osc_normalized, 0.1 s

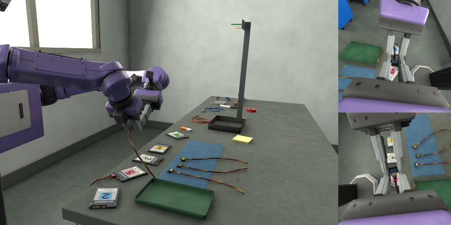R 580 64 165, 1 60 -80, 100 0 1, 24. L 580 92 181, -3 -81 -58, -100 4 0, 23. Camera 915 -652 409, -28 93 -24, 95 30 3

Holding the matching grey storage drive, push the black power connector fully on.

[0.000, 0.000, 0.000, 0.000, 0.000, 0.000, 1.00, 0.000, 0.000, 0.000, 0.000, 0.000, 0.000, 1.00]
